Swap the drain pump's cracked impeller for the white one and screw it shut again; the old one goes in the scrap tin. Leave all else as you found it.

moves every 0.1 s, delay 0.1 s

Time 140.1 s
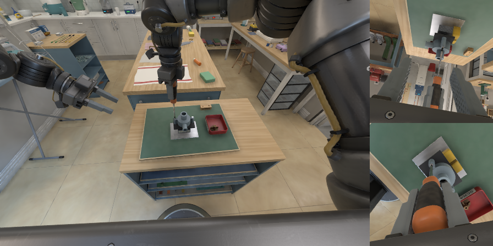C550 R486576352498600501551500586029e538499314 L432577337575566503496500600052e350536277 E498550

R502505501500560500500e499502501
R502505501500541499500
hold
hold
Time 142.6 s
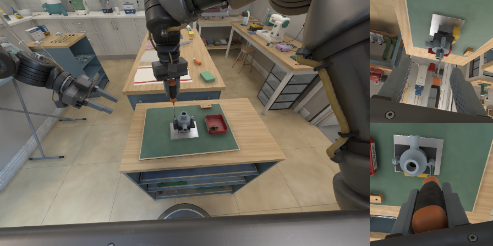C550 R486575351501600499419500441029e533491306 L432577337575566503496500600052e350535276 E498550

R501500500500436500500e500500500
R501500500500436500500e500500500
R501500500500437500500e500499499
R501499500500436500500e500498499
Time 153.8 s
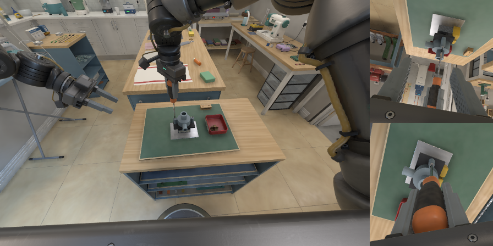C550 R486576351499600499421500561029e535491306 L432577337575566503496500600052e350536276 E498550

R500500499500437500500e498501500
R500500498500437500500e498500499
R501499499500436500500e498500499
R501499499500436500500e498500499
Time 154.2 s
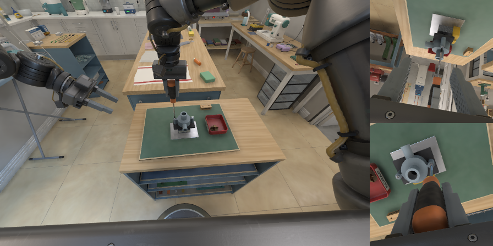C550 R486576351500600498402500480029e534491306 L432577337575566503496500600052e350536276 E498550

R501499500500436500500e499499498
R501500500500436500500e499500499
R501500500500436500500e500500499
R501500500500437500500e501500500
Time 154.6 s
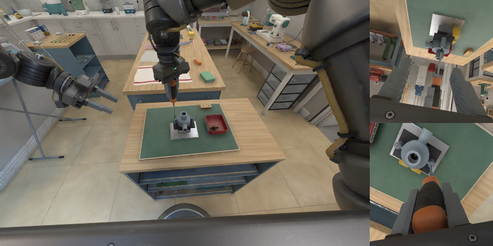C550 R486575351502600499452500412029e533491306 L432577337575566503496500600052e350535276 E498550

R501500500500436500500e501499500
R501499500500436500500e501499500
R501500500500440500500e502500501
R500504500500460500500
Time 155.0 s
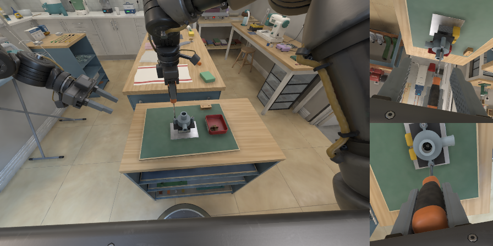C550 R486575351502600501534500406029e534491306 L432577337575566503496500600052e350536276 E498550

R500507500499482500500
R500506500
hold
hold
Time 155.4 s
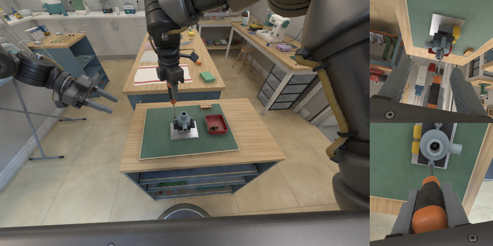C550 R486577352501600501548500413029e534492307 L432577337575566503496500600052e350536276 E498550

R500504499500525500500
R500504499500549500500
R499504500499562500500
R499504500499564500500
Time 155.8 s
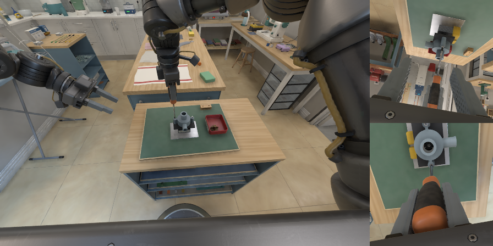C550 R486577351502600500500500400029e534495309 L432577337575566503496500600052e350536276 E498550

R499504500499565500500
R500504500500566501500
R500504501500566501500e506509508
R500504501500566501500e505504504
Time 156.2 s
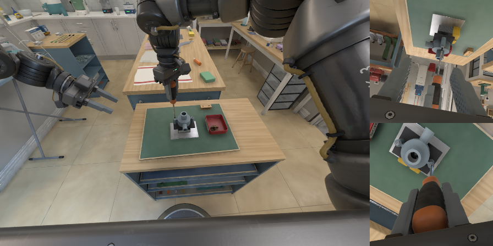C550 R486577351501600499424500435029e535499313 L432577337575566503496500600052e350536276 E498550

R500504501500565500500e503501502
R500504501500564500500e504502503
R500504502500565500500e504502503
R501504502500565500500e503502502
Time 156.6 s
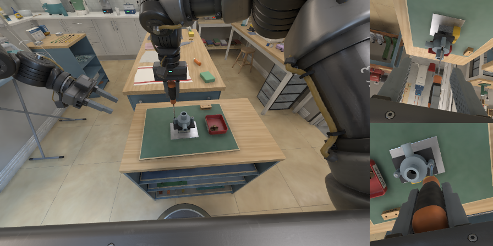C550 R486577351499600498401500516029e536499313 L432577337575566503496500600052e350536277 E498550

R501504501500565500500e504503504
R501503501500565499500e504502502
R501504501500565499500e502501502
R502504501500565499500e502500500
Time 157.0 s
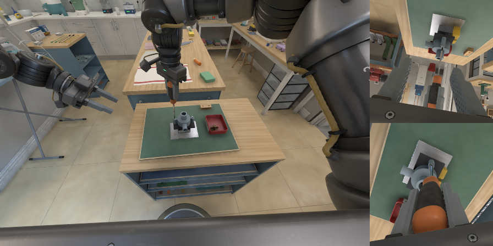C550 R486577352498600499448500586029e538500314 L432577337575566503496500600052e350536276 E498550

R502504501500565499500e501501501
R502504501500565499500e500501501
R502504500499565499500e499501501
R502504500499565499500e498501500
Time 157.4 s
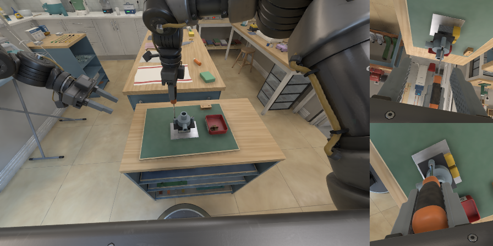C550 R486577352498600501532500595029e539499314 L432577337575566503496500600052e350536276 E498550

R501504500499565499500e497500498
R501504500499561499500e496503500
R501504500500541499500
R501504500500518499500
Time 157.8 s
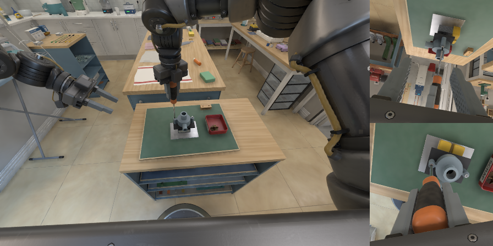C550 R486577352499600502588500548029e538499314 L432577337575566503496500600052e350536276 E498550

hold
hold
R501499500
R501496500499497499500
R500495501500477499500
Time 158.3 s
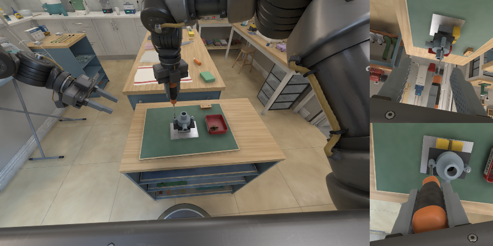C550 R486577352499600502589500545029e538499313 L432577337575566503496500600052e350535276 E498550

R500497500500454500500
R500498499500440500500e499486490
R500499499500437500500
R500499500500437500500
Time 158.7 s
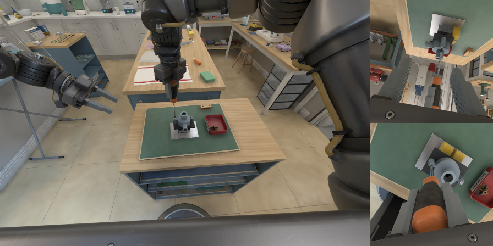C550 R486576352499600501547500588029e537495310 L432577337575566503496500600052e350535276 E498550

R499500499500437500500
R500500499500437500500
R500500499500437500500
R500500499500436500500e498498497
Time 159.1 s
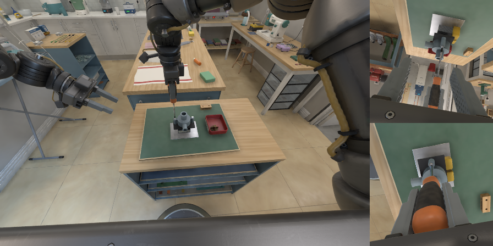C550 R486576351499600499464500593029e535491306 L432577337575566503496500600052e350536276 E498550

R500499500500436501500e499501501
R501499500500437501500e499502502
R501499500500437500500e498501499
R500500499500436500500e497501499
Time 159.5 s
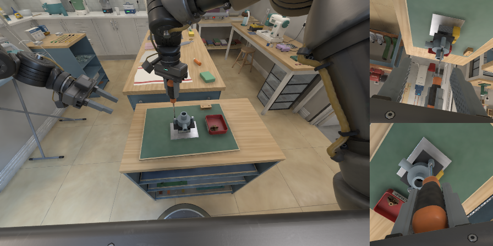C550 R486576351499600498406500533029e534492306 L432577337575566503496500600052e350536276 E498550

R500500498500436500500e496499498
R501500499500437500500e498499499
R501500499500437500500e498500499
R501499500500436500500e499500499
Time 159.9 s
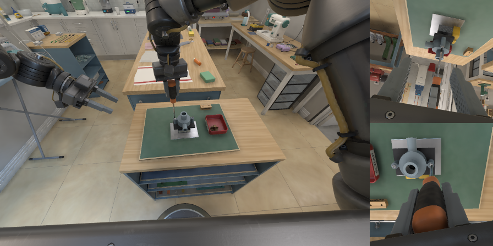C550 R486576351501600498413500450029e533492306 L432577337575566503496500600052e350536276 E498550

R501499500500436500500e499500499
R501499500500436500500e500499499
R501500500500436500500e501499500
R501500500500436500500e501499500
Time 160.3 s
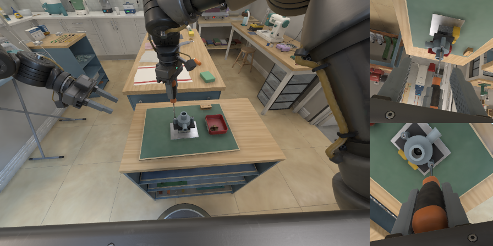C550 R486576351502600500482500402029e533491306 L432577337575566503496500600052e350535276 E498550

R501501500500440500500e502501501
R501504500500460500500
R500507500500482500500
hold
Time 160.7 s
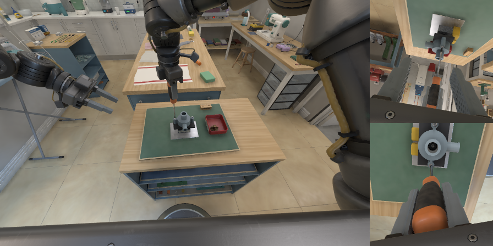C550 R486576351501600501547500412029e534491306 L432577337575566503496500600052e350535276 E498550

hold
hold
hold
R500504500499524500500
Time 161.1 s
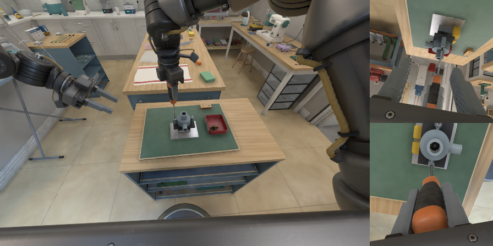C550 R486577351501600501548500412029e534492306 L432577337575566503496500600052e350535276 E498550

R500504500499548500500
R499504500499563500500
R499504500499564500500
R499504500500565500500
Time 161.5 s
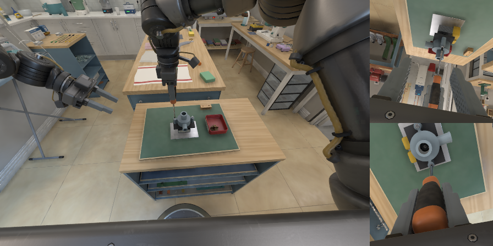C550 R486577351502600499479500402029e534496310 L432577337575566503496500600052e350535276 E498550

R500504500500566500500
R500504501500566501500e505509509
R501504501500565501500e506504505
R500504501500565500500e505502502
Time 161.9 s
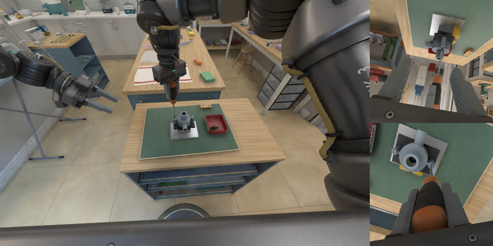C550 R486577351501600498412500453029e535499313 L432577337575566503496500600052e350536276 E498550

R500504501500565500500e504502503
R500504501500565499500e503502502
R500504501500565500500e504501502
R501504501500565500500e504501502
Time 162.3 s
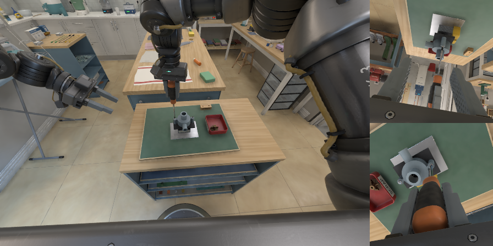C550 R486577351499600498407500536029e537499313 L432577337575566503496500600052e350536276 E498550

R501504501500566500500e504502503
R501504501500565499500e503502502
R501504501500565499500e502501501
R502504501500565499500e501501501
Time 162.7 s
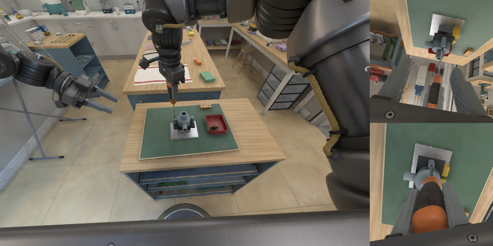C550 R486577352498600500468499595029e538499314 L432577337575566503496500600052e350536276 E498550

R502504501500565499500e501501501
R502504501499565499500e500502501
R502504500499565499500e498501500
R501504500499565499500e497500498
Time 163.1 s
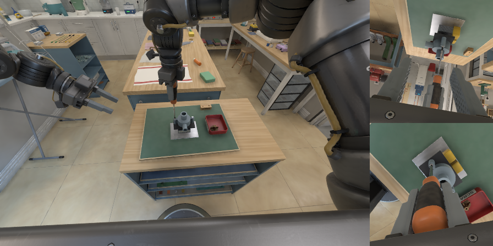C550 R486577352498600501551500586029e539499314 L432577337575566503496500600052e350536276 E498550

R501504500500561499500e496502500
R501504500499541499500e496504501
R501504500499519499500
hold
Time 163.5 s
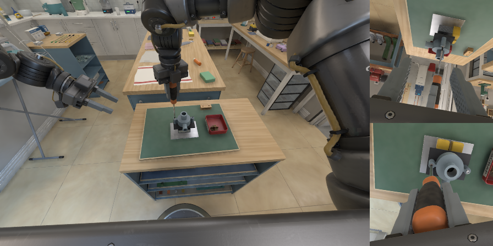C550 R486577352499600502589500545029e538500314 L432577337575566503496500600052e350536276 E498550

hold
hold
R501499500
R501496500500497499500
R500495500500477499500
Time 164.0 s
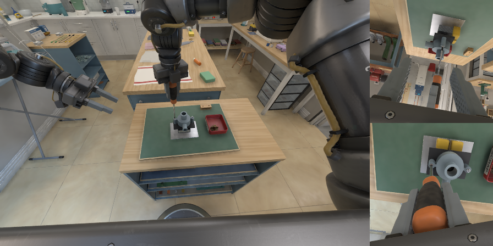C550 R486577352499600501589500545029e538499313 L432577337575566503496500600052e350535276 E498550

R500497500500454500500
R499498499500440500500
R500499499500437500500e498486490
R500499500500436500500
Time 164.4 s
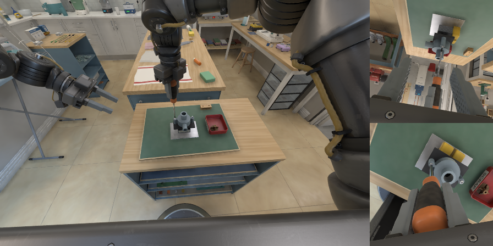C550 R486576352499600501548500588029e537495310 L432577337575566503496500600052e350535276 E498550

R500500500500436500500
R499500499500436501500
R500500499500437501500
R500500499500436500500e497497496
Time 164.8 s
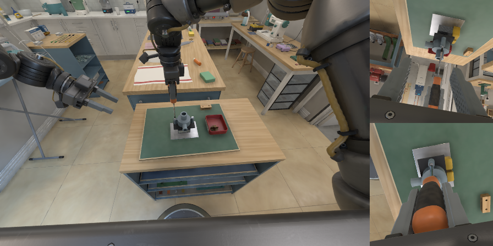C550 R486576351498600499464500593029e535491307 L432577337575566503496500600052e350536276 E498550

R501499499501437500500e498501500
R500499499500436500500e498502500
R500499500500436500500e498502500
R500500499500436500500e497501499
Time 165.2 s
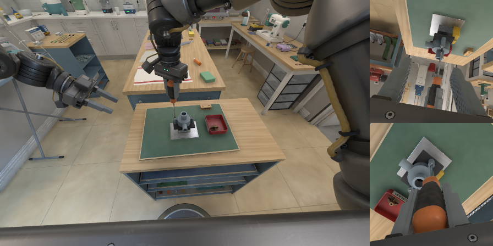C550 R486576351499600498406500533029e534492306 L432577337575566503496500600052e350536276 E498550

R501500499500436500500e498500499
R501500499500436500500e498499499
R501499500500437500500e498499499
R501500500500436500500e499500499
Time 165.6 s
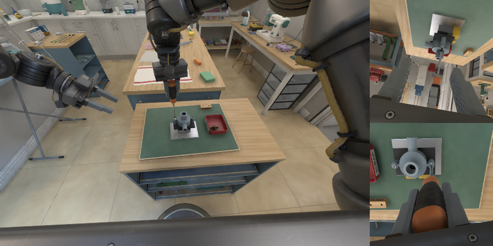C550 R486576351501600498413500450029e533492306 L432577337575566503496500600052e350536276 E498550

R501500500500436500500e500500499
R501500500500436500500e500500499
R501499500500436500500e501499500
R501499500500435500500e501499500
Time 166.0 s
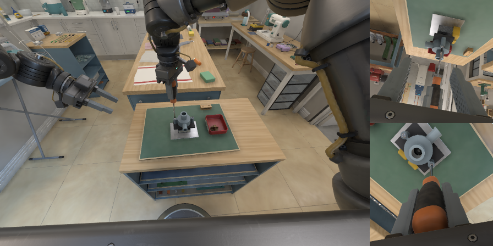C550 R486576351502600500481500402029e533491306 L432577337575566503496500600052e350535276 E498550

R501500500500440500500e502500501
R500504500500461500500
R500507500500482500500
R500506500
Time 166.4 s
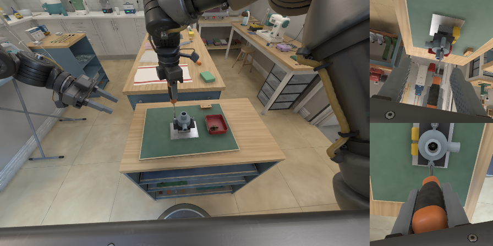C550 R486577351501600501547500412029e534492306 L432577337575566503496500600052e350535276 E498550

hold
hold
hold
R500504500499525500500
